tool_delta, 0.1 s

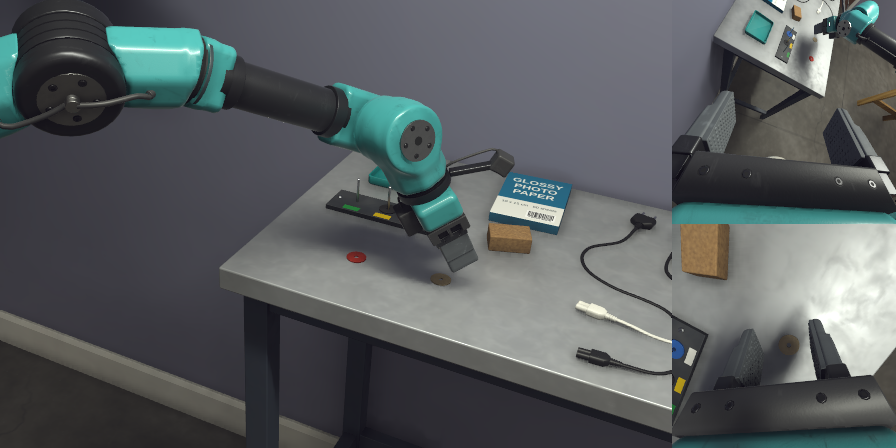R 180 555 927, 47 88 10, 21 0 -98, 49. L -264 287 1339, 76 52 -39, -26 -31 -91, 94. Camera 608, 2 49 87, 100 -4 0

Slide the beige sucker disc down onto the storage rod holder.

R497500503500500500496
